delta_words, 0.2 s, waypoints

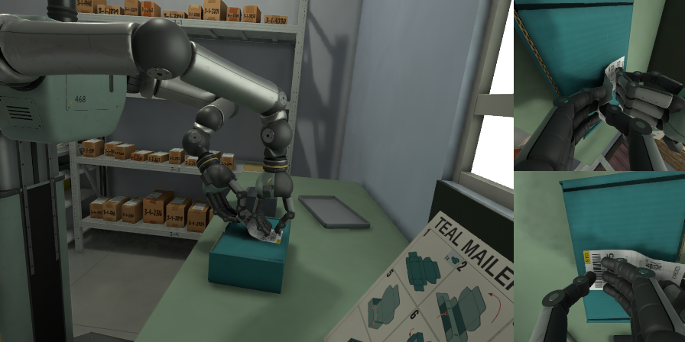R 64 317 747, 5 100 -2, -98 5 17, 7, tips 0 -14 145, 23 12 146, 0 11 146, -23 12 146. L -26 301 770, 57 71 -42, 66 -70 -28, 0, tips 0 8 144, 23 0 145, 0 -6 147, -23 -3 147. Base. Camera 1218, 2 23 97, 100 -7 0

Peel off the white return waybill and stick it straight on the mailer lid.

R left 1 down 17 away 1 ccw 1 open 1t500500500i500500500m500500501r500499501 L near 1 tipright 1 open 1t500492497i500500500m500511495r500501500 B500500500
